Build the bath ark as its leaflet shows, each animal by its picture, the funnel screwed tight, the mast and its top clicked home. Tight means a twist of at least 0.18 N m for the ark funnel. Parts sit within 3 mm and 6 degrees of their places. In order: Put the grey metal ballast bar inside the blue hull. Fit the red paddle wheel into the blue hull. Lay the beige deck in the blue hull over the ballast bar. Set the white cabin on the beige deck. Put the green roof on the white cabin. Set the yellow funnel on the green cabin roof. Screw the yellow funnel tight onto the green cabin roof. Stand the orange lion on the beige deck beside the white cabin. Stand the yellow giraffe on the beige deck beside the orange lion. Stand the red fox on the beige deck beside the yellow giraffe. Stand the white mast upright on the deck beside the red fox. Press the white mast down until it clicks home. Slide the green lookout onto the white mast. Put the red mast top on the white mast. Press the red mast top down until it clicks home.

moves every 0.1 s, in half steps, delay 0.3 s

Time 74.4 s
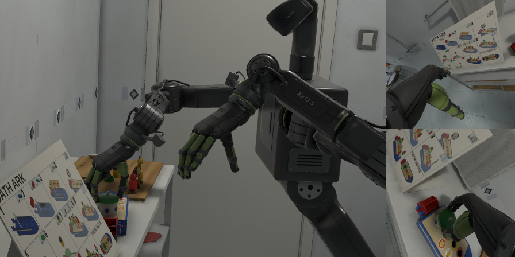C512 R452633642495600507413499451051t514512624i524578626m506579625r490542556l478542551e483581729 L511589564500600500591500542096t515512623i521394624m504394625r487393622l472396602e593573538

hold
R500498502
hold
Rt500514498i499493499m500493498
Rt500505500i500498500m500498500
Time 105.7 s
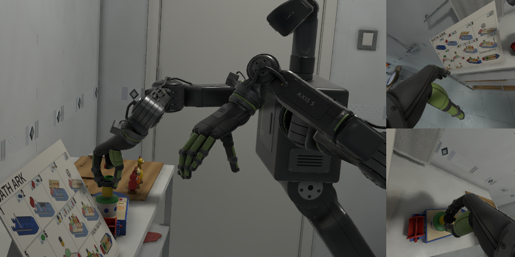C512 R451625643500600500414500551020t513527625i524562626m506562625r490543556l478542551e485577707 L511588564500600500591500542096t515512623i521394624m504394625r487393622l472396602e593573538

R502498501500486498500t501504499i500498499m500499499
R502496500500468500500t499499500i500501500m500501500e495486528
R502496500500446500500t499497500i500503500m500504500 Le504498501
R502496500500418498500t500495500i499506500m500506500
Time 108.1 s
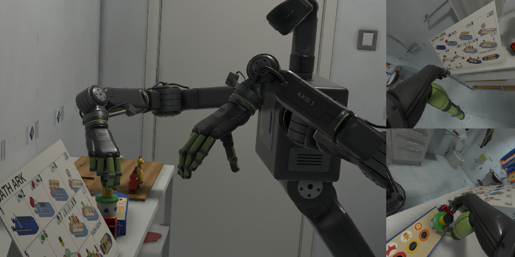C512 R451624643500600500545500411043t515518624i524575625m506576625r490540566l479539559e483583722 L511588565500600500591500542096t515512623i521394624m504394625r487393622l472396602e593573538

hold
Rt500505500i500495500m500495500
R503500503500500502500
Ri500495500m500495500
R502500501t500504500i500495500m500495500
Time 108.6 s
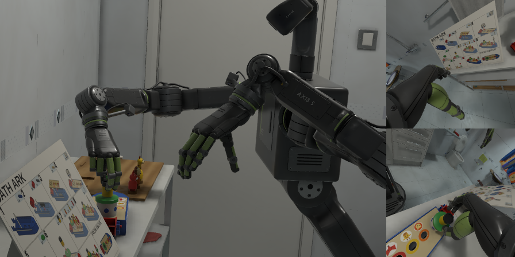C512 R452624643500600500545500411038t515520624i524573625m506573625r490540566l479539559e483583722 L511589564500600500591500542096t515512623i521394624m504394625r487393622l472396602e593573538

Rt500504500i500495500m500495500
Rt500504500i500495500m500495500
Rt500504500i500495500m500495500
Rt500499500i500495500m500495500
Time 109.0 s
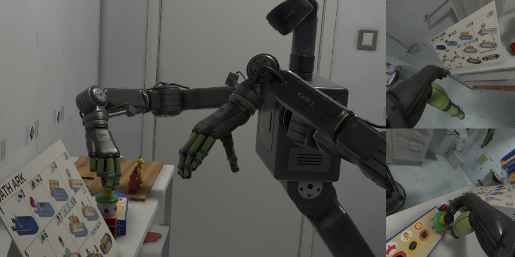C512 R452625643500600500545500411027t515525624i524567625m506567625r490540566l479539559e483583722 L511589564500600500591500542096t515512623i521394624m504394625r487393622l472396602e593573538

Ri500497500m500495500
Rt500504499i499498499m500499499
Rt501512498i499496499m500498499r500500498l500501499
Rt501519496i499493498m500495498r500500497l500500497
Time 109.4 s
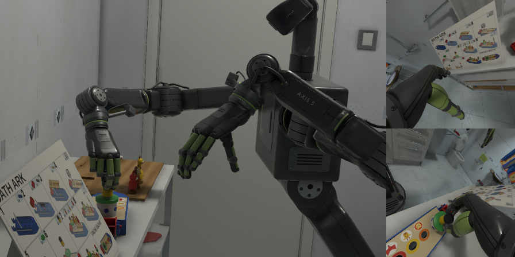C512 R452625643500600500545500411024t515524625i524563626m506563626r490540566l479539559e483583722 L511589564500600500591500542096t515512623i521394624m504394625r487393622l472396602e593573538

Rt501519495i499492497m500493497l501500497
R502496501500504500500t501518495i498490497m500491497r500500497l501500497
R502496501500526500500r500500497l501501497
R502496501500552500500
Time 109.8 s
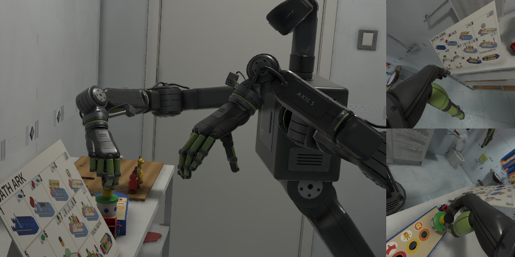C512 R452625643500600500545500411021t515527624i524564626m506563625r490540563l479539557e483583722 L511588565500600500591500542096t515512623i521394624m504394625r487393622l472396602e593573538

R500496502500572500500r500500497l500500498
R500496502500582500500t502518495l500500498e501478555
R500496502500584500500r500501497 Le500500500
R500496502498584499500e504478532
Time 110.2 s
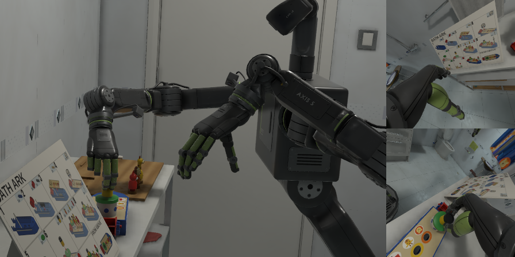C512 R452625643500600501505501400021t515527624i524563626m506563625r490540560l479540554e484583731 L511588565500600500591500542096t515512623i521394624m504394625r487393622l472396602e593573538

R500496502498582499500l500501499
R502498501500584498500r499501499
R502496501500588500500
R503498503500594500500
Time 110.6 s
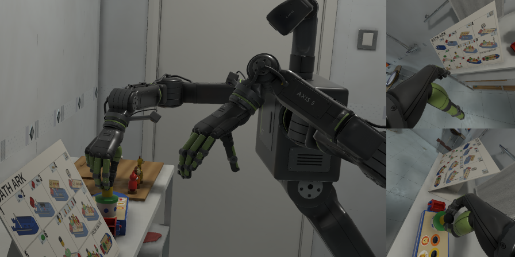C512 R451625643500600500453500412021t514527624i524563626m506563626r491541558l479540552e484578738 L511589564500600500591500542096t515512623i521394624m504394625r487393622l472396602e593573538

R503498503500602500500t503518495r500501499l500501499
R503498503500610498500
R503498503500614498500e499500403
R503498503502610500500
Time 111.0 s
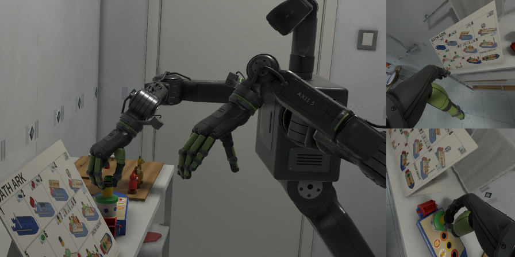C512 R451625643500600500408500462021t514527624i524563626m506563626r490542557l478541552e483576730 L511589564500600500591500542096t515512623i521394624m504394625r487393622l472396602e593573538

R503498503502592500500
R505500503501568498500e510492432
R505498503501536498500
R503498503501512498500
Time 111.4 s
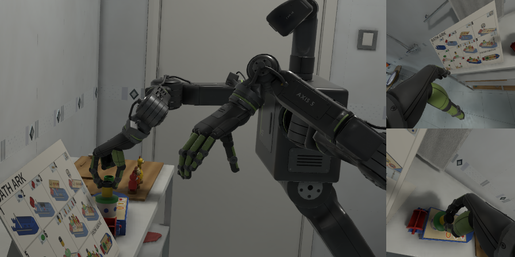C512 R451625643499600499409499542021t514527624i524563626m506563626r490542556l478542551e484577712 L511589564500600500591500542096t515512623i521394624m504394625r487393622l472396602e593573538

hold
hold
R503498503500496500500t502513497i499493498m500494497
R502498501500486500500t501504499i500498499m500498499
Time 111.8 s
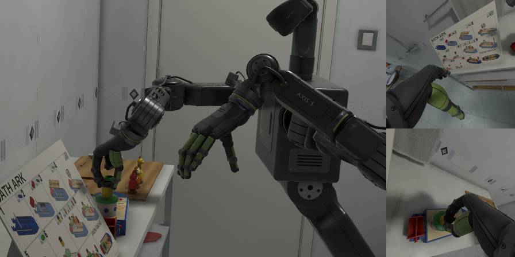C512 R451625643500600500414500551021t515527624i524563626m506563626r490542556l478542551e485575707 L511589564500600500591500542096t515512623i521394624m504394625r487393622l472396602e593573538

R502496501500466500500t500499500i500501500m500501500
R502496501500446500500t499497500i500503500m500503500
R502496500498422500500t499495500i500506500m500507500e492490568
R500496500498400500500t499489499i499512499m500514499r500499504l500499501
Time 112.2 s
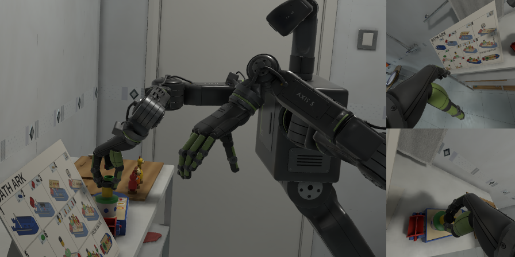C512 R451625643500600501408500540023t516526625i524564626m506563625r490542556l478542551e484575710 L511589564500600500591500542096t515512623i521394624m504394625r487393622l472396602e593573538

R500496502500392502500t500493500i500510500l501498505
R502498501500392502500t500497500i500505500m500506500r500498507l500499504e504502582
R502498501498400500500m500500501r500499505l500499503
R500496502498408500500r500499505l501498503e505496546
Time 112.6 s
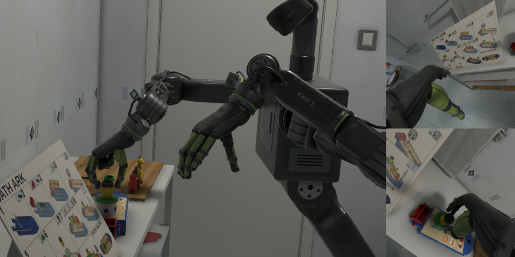C512 R451625643500600501404500473043t515517624i523575625m506576625r490541559l478540553e483574727 L511589564500600500591500542096t515512623i521394624m504394625r487393622l472396602e593573538

R500496500498414500500r500500502
R500496500498418500500r500500502l501499502
R500498502500420498500l500500501
R501498504500420500500
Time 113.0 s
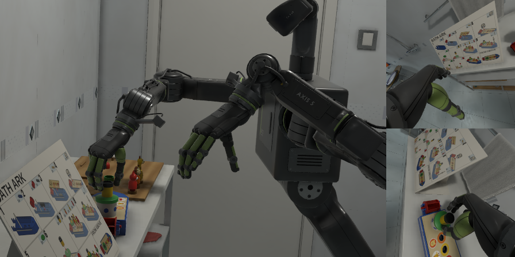C512 R452625643499600501451500413043t515518624i524576626m506576626r490540565l479538557e484574737 L511588564500600500591500542096t515512623i521394624m504394625r487393622l472396602e593573538

R502498501500416500500l500501501e498540459
R504500501498418500500
R505500503498430500500l500501501
R503498503500446502500
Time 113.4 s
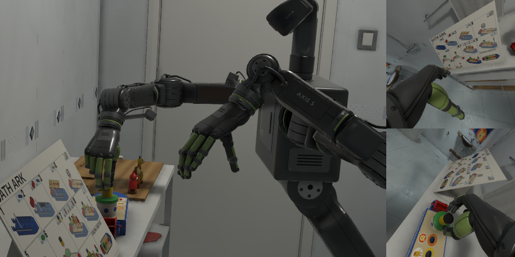C512 R451625643500600501501501400043t515518624i524576626m506576626r490540566l479538558e484581733 L511589564500600500591500542096t515512623i521394624m504394625r487393622l472396602e593573538

R503498503500466502500
R502496501500484500500
R501498504
R500498502500498502500
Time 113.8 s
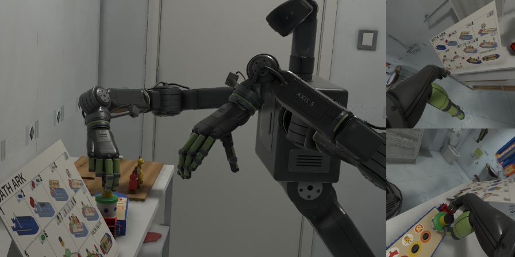C512 R452625643500600500541500409043t515518624i524576626m506576626r490540566l479539559e483583723 L511589564500600500591500542096t515512623i521394624m504394625r487393622l472396602e593573538

hold
hold
Rt500501500i500498500m500498500
R501498504t500505500i500495500m500494500
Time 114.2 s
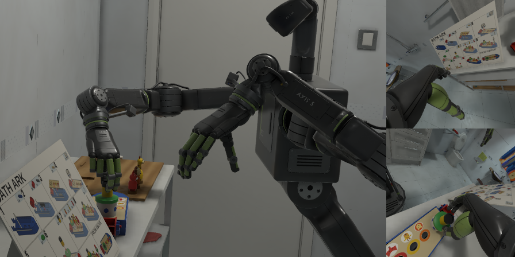C512 R452625643500600500543500410043t515518624i524576626m506576626r490540566l479539559e483583722 L511588564500600500591500542096t515512623i521394624m504394625r487393622l472396602e593573538

R501498504500502498500i500495500
Rt500505500i500495500m500494500
Rt500505500i500494500m500494500
Ri500494500m500494500
Rt500505500i500494500m500494500
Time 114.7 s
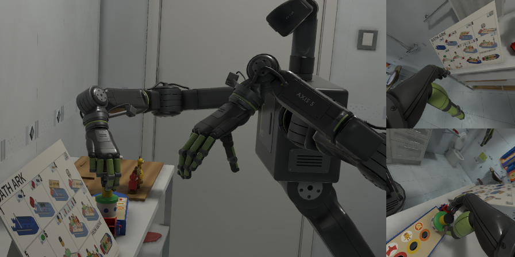C512 R451625643500600500543500410034t515522625i524571626m506571626r490540566l479539559e483583722 L511589564500600500591500542096t515512623i521394624m504394625r487393622l472396602e593573538

Rt500505500i500494500m500494500
R500498502t500501499i500499499m500498499
Rt501508498i499497499m500496498r500500499
Rt501514496i499494498m500494497r500500497l500500498
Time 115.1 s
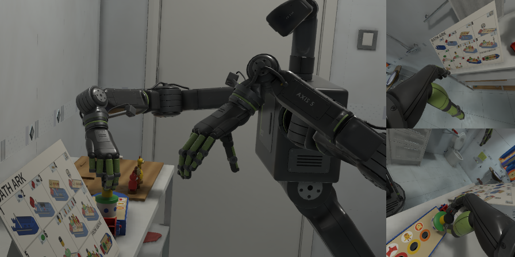C512 R452625643501600500543500409023t515526625i524564626m506564626r490540566l479539559e483583722 L511589564500600500591500542096t515512623i521394624m504394625r487393622l472396602e593573538

Rt501519495i499491497m500491496l501500497
R502498501498504500500r500500497
R502498501498526500500i498491497m499491496r500500497l501501497
R500496502500550500500r500500497
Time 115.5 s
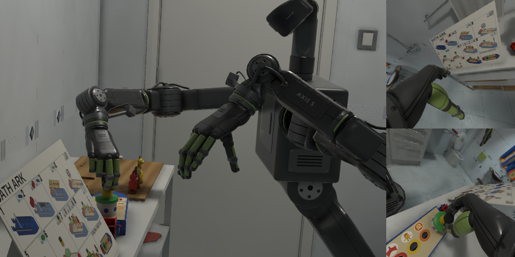C512 R451625643501600500543500410022t515527624i524564625m507563626r490540564l479539558e483583722 L511589564500600500591500542096t515512623i521394624m504394625r487393622l472396602e593573538

R500496502500570500500i498492498r500500497l500500498
R500496502500580500500r500500497l500500498
R500496502500584500500
R500496502500586500500t503517495r500501498l500501498
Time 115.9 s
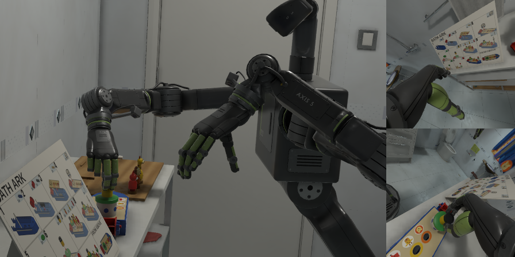C512 R451625643500600500518500402021t514527624i524563625m506563625r490540561l479540555e484583731 L511588564500600500591500542096t515512623i521394624m504394625r487393622l472396602e593573538

R501496504500586498500
R501498504498586499500
R500498502500588500500r499501498l500501499
R500498502500592500500
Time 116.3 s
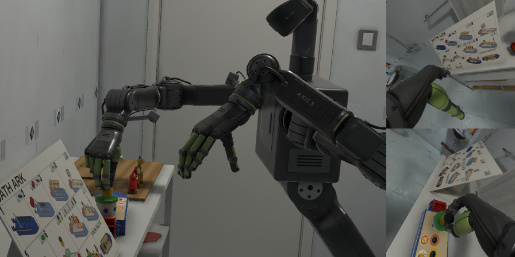C512 R451625643500600501458501409021t514527624i524563625m506563625r490541558l479540552e484578738 L511588564500600500591500542096t515512623i521394624m504394625r487393622l472396602e593573538

R503498503500602498500
R503498503500610498500t502517495r500502499
R503498503502614500500
R503498503502608500500
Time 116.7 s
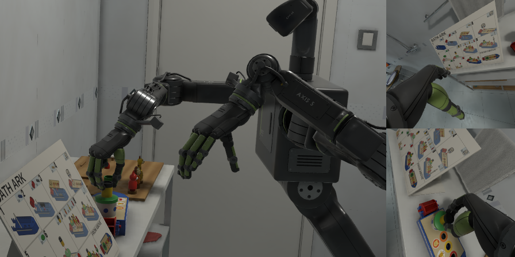C512 R451626643500600500411500455021t515527624i524564625m506563625r490541556l478542551e483576730 L511588564500600500591500542096t515512623i521394624m504394625r487393622l472396602e593573538

R503500503501588498500e509498413
R503500505501562498500
R503498505500532500500
R503498503500510500500
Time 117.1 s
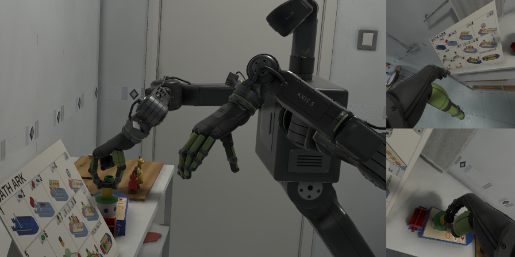C512 R451625643500600500406500533021t515527624i524564625m506563625r490543556l478542551e484577711 L511589564500600500591500542096t515512623i521394624m504394625r487393622l472396602e593573538

hold
hold
R503498503500494500500t501511497i499494498m500495498
R503498503500484500500t500503500i500499500m500499500e497490513
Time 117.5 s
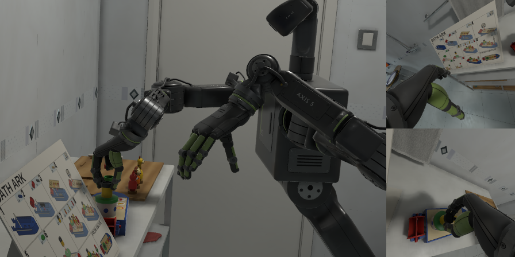C512 R451625643500600500415500552021t515527624i524564625m506563625r490543556l478542551e485577707 L511589564500600500591500542096t515512623i521394624m504394625r487393622l472396602e593573538

R503498503500466500500t500498500i500501500m500502500 Le504498501
R502496501500446500500t499497500i500503500m500504500
R500498500498420500500t499494500i500507500m500508500r500499501l500500501
R500498500498400500500t499491500i500511500m500511500r500498504
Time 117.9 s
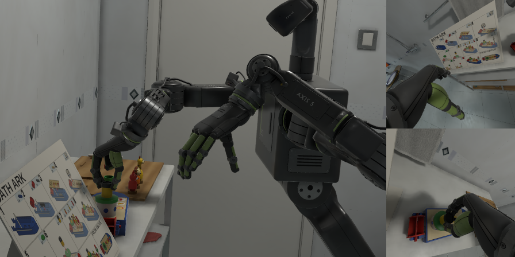C512 R451625643500600500411500545023t516526625i524564626m506563625r490543556l478542551e484575710 L511589564500600500591500542096t515512623i521394624m504394625r487393622l472396602e593573538

R500496502500392500500t500494500i500509500r500499503l501498505
R502496501498392500500i500504500m500504500r500499506l500499503e504500582
R502496500498400500500l501497504 Le505500503
R502496500498408500500r500500502l501498503
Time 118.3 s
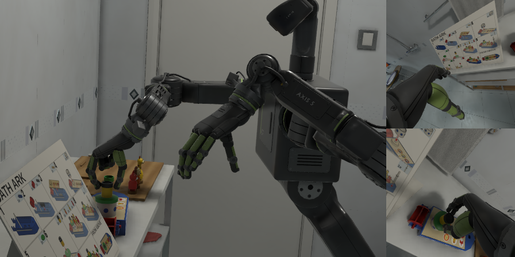C512 R451625643500600501403501474042t515518624i524575626m506574625r490541559l478541553e483575727 L511589565500600500591500542096t515512623i521394624m504394625r487393622l472396602e593573538

R500494500496412501500t500501500r500500502l501499503e505506530
R500500502498418500500r500500502
R500496502498422500500
R502498501498420500500r500500502l500500501
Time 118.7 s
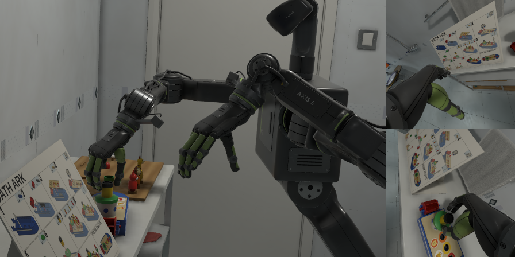C512 R451626643501600501444501417043t515518624i524576626m506575625r490541563l479538558e484576738 L511588564500600500591500542096t515512623i521394624m504394625r487393622l472396602e593572538

R502498501499416502500l500500501
R502498501499418502500r500499501
R504498501498430500500
R504500501500446500500
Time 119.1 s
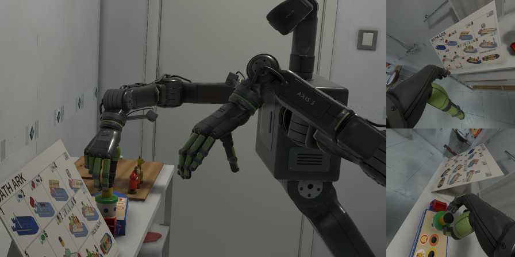C512 R451625643500600500500500400042t515519624i524576626m506575625r490541565l479539559e484581733 L511589564500600500591500542096t515512623i521394624m504394625r487393622l472396602e593572538

R503498503500466502500
R501498504500484502500
hold
hold
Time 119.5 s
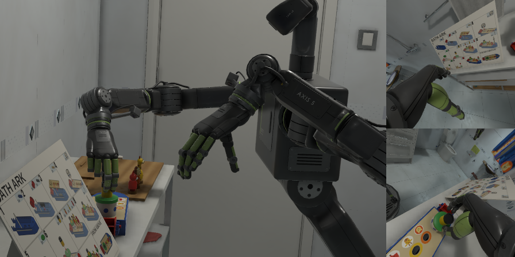C512 R452625643500600500540500408042t515519624i524576626m506575625r490540566l479539559e483583723 L511589564500600500591500542096t515512623i521394624m504394625r487393622l472396602e593572538

R502498501500500500500
R502498501
hold
hold
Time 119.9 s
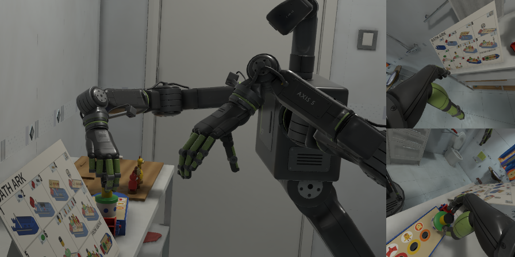C512 R451625643500600500542500409042t515519624i524576626m506575625r490540566l479539559e483583723 L511588564500600500591500542096t515512623i521394624m504394625r487393622l472396602e593572538

Rt500505500i500494500m500495500
hold
Rt500505500i500494500m500495500
Rt500504500i500494500m500495500
Rt500504500i500494500m500495500
Rt499504500i500494500m500495500
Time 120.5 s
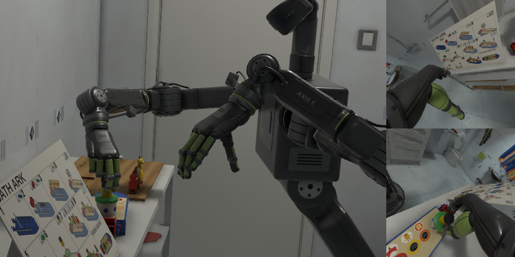C512 R451625643500600500542500409033t515523624i524570626m506571625r490540566l479539559e483583723 L511589564500600500591500542096t515512623i521394624m504394625r487393622l472396602e593572538

Rt499500500i500494500m500495500
Ri500498500m500495500
Rt500502499i500497499m500499499
Rt501510498i499495498m500498498
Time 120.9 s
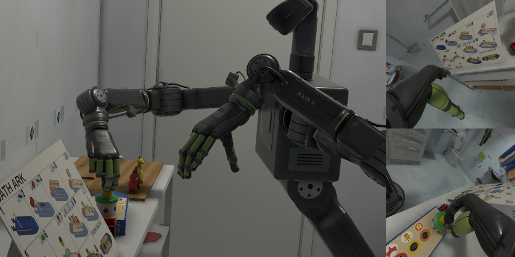C512 R451625643500600500542500409024t515525625i524564626m506565626r490540566l479539559e483583723 L511589564500600500591500542096t515512623i521394624m504394625r487393622l472396602e593572538

Rt501516496i499492497m500495497r500500497l501501498
Ri499493498m500495498
R502496501500506500500i499492498r500500497l501500497
R502496501500528500500i498492498m500494498r500500497l500500498
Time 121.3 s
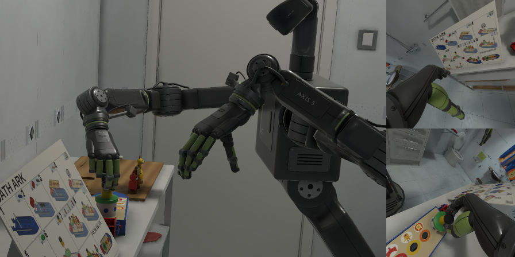C512 R451625643500600500542500409022t515526624i524563626m506564625r490540565l479539559e483583723 L511589564500600500591500542096t515512623i521394624m504394625r487393622l472396602e593572538

R500496502498550500500l500500498
R500496502498570500500t502514497r500500497l500500498
R500496502500582500500r500500497l500501498
R500496502500584500500t503515496i499491497l500501498e502468543
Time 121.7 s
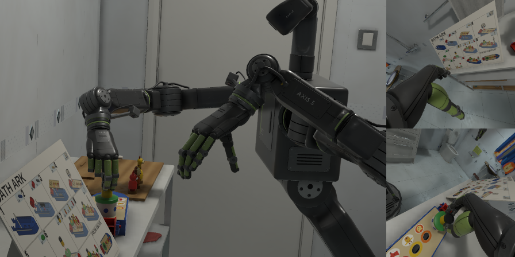C512 R451626643500600500517500401021t514527624i524563626m506564625r490540561l479539555e484583728 L511589564500600500591500542096t515512623i521394624m504394625r487393622l472396602e593572538

R500496502500582500500t503516496m500493498r500501497l500501498e503472528
R502496501500582498500t503518495i498490497m500492497l500501498
R500496502498584499500l500501498
R501496504498588500500r499501499
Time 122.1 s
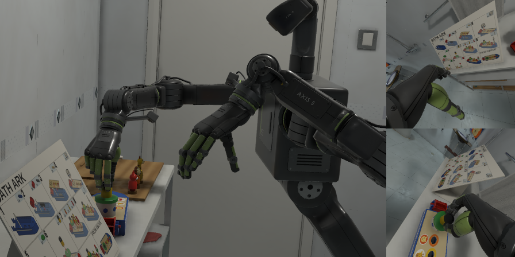C512 R451626643499600500464500407021t515527624i525563626m506564625r490540558l479540553e484579738 L511589564500600500591500542096t515512623i521394624m504394625r487393622l472396602e593573538

R501498504500592498500l500501499
R503498503500602498500
R503498503500610498500r500502499e494490417
R503498503500612498500
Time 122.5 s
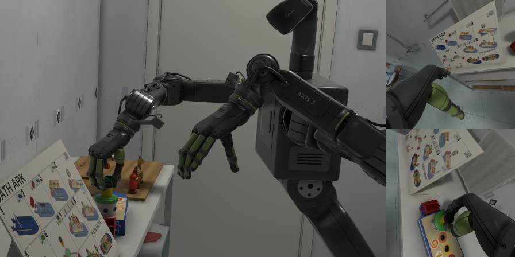C512 R451626643500600500415500447021t515527624i524563626m507564625r490541556l478542551e483576734 L511589564500600500591500542096t515512623i521394624m504394625r487393622l472396602e594572538

R503498503501606498500
R503498503501588498500
R503498505502562500500
R503498505502532500500
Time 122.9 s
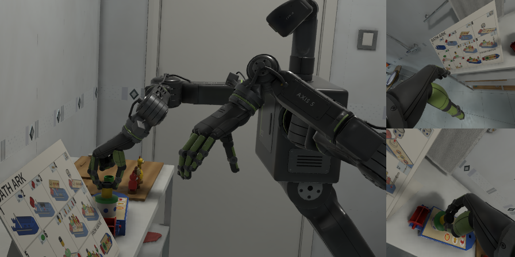C512 R451626643500600499405500532021t515527624i524563626m507563625r490543556l478542551e483576715 L511588564500600500591500542096t515512623i521394624m504394625r487393622l472396602e593573538

hold
hold
R503498503500494500500t502512497i499493498m499495498
R503498503500484500500t500503500i500498500m500499500
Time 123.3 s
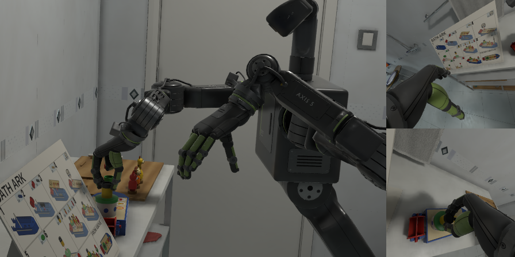C512 R451626643500600500414500552021t515527624i524563626m507563625r490543556l478542551e485577707 L511589564500600500591500542096t515512623i521394624m504394625r487393622l472396602e593573538

R500496502500466500500t500498500i500502500m500502500e495490530
R500496502498446500500t499497500i500504500m501504500
R500498502498422500500t499494500i500509500m500507500r500499501l500500501
R500498502500404500500t499490499i499512499m500511500r500498504l500498504e494490586
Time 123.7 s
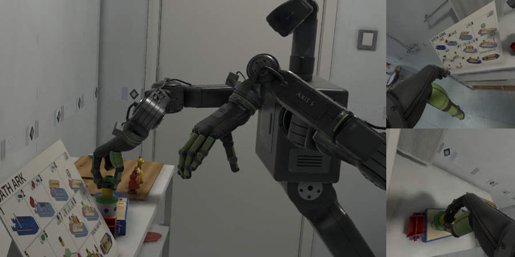C512 R451625643500600500409500540023t516525625i525564626m506564625r490543556l478542551e484577710 L511588564500600500591500542096t515512623i521394624m504394625r487393622l472396602e593573538

R500496500500394500500t499494499i499508499m500508500l501497504
R502496500498392500500t500498500r500499507l501499503
R502496500499400502500m500501500r500499505l500500502e506502566
R502498501499406502500r500500504l500500502e505492546 Le504496501
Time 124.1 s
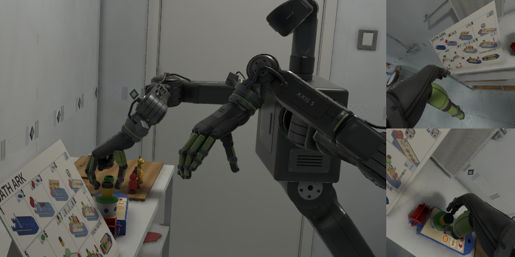C512 R451626643500600501403501475043t515517624i524575625m507574625r490541559l478540554e483575727 L511589565500600500591500542096t515512623i521394624m504394625r487393622l472396602e593573538

R502496500498412500500r500500502
R500496500498418500500r500500502l500500502
R502500501498420500500
R502498501498418500500l501500502
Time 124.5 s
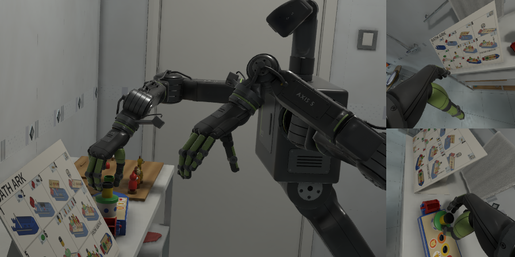C512 R451625643500600501443500418042t515518625i524575625m507575625r490541564l478540556e484575738 L511588564500600500591500542096t515512623i521394624m504394625r487393622l472396602e593573538

R502498501498416500500e497524464
R502498501498422500500
R502498501499434502500l500499501
R504498501500450502500
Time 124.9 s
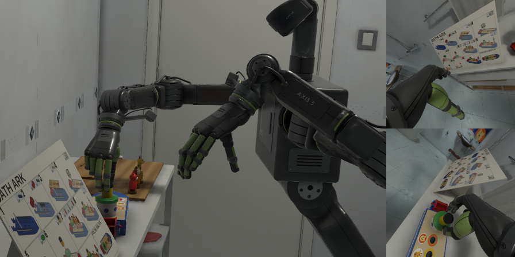C512 R451626643500600500500500400042t515518625i524575625m507575625r490540566l479540559e484581734 L511588564500600500591500542096t515512623i521394624m504394625r487393622l472396602e593573538

R502498501500472502500
R503498503500488500500e499492486
R501498504500496500500
hold
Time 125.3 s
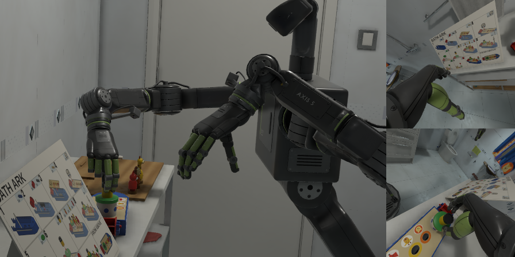C512 R451626642500600499537499407042t515518625i524575625m507575625r490540566l478539559e483582725 L511589564500600500591500542096t515512623i521394624m504394625r487393622l472396602e593573538

R502498501
hold
hold
hold
Rt500506500i500496500m500495500
